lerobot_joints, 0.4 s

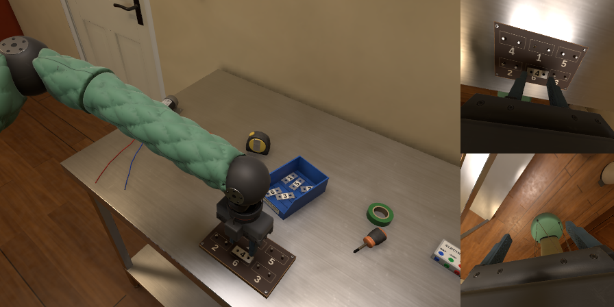R joints 102 27 -80 122 107 -97 97, 542 38 249, 0 0 -100, 0 -100 0, 110. L joints 112 53 -118 105 99 -76 -99, 771 329 67, 0 0 -100, 57 -83 0, 41. Torso joints 608. Camera 637 -35 706, 20 70 -69, 96 -29 -1
{"right_j1.pos": 101.9, "right_j2.pos": 27.3, "right_j3.pos": -79.7, "right_j4.pos": 122.4, "right_j5.pos": 107.0, "right_j6.pos": -97.5, "right_j7.pos": 97.1, "right_grip.pos": 100, "left_j1.pos": 111.9, "left_j2.pos": 53.4, "left_j3.pos": -118.5, "left_j4.pos": 104.7, "left_j5.pos": 99.5, "left_j6.pos": -76.4, "left_j7.pos": -98.6, "left_grip.pos": 37, "t1.pos": 608.3}

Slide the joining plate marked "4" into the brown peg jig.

{"right_j1.pos": 101.8, "right_j2.pos": 27.4, "right_j3.pos": -79.7, "right_j4.pos": 122.3, "right_j5.pos": 107.0, "right_j6.pos": -97.5, "right_j7.pos": 97.0, "right_grip.pos": 100, "left_j1.pos": 111.8, "left_j2.pos": 53.4, "left_j3.pos": -118.5, "left_j4.pos": 104.6, "left_j5.pos": 99.5, "left_j6.pos": -76.4, "left_j7.pos": -98.7, "left_grip.pos": 51, "t1.pos": 608.3}
